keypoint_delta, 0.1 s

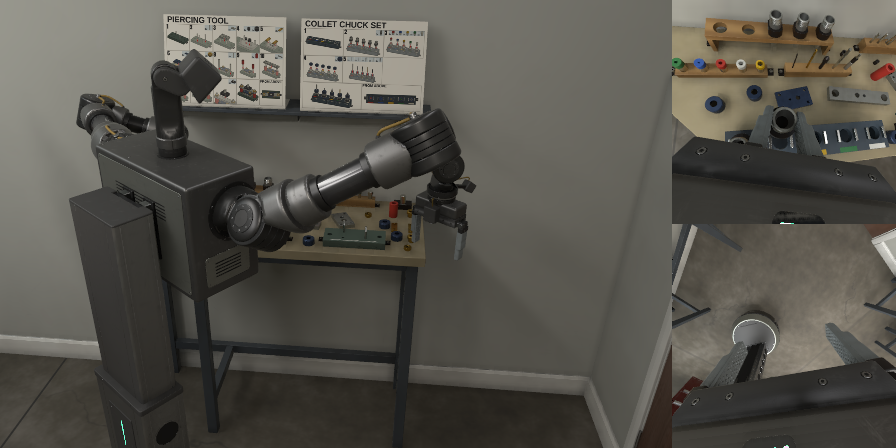R 248 715 1269, 0 100 0, 73 0 -68, 110. L -422 869 1914, 23 75 63, 94 0 -34, 30. Base. Camera 1032, 1 46 89, 100 -1 0

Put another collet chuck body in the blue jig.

R500500500501500499501501499 L504511472472500510528500490 B500500500
